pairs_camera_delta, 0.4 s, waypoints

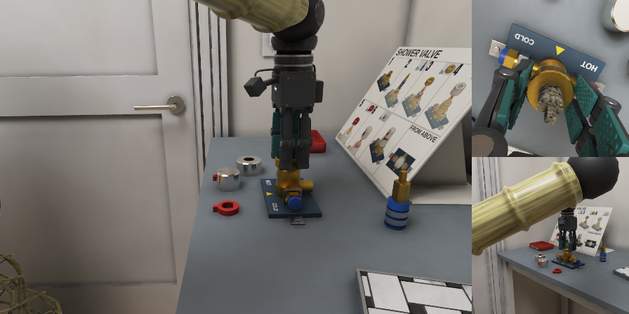R 97 -5 582, 1 94 34, -12 -33 94, 48. Base. Camera 278, -1 -94 -33

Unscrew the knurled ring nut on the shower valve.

position x=+0 y=+0 z=+0 rotation rx=-0.9 ry=-35.7 rz=-12.8 grip=+14 | base forward=+0 left=+0 turn_left=+0.0
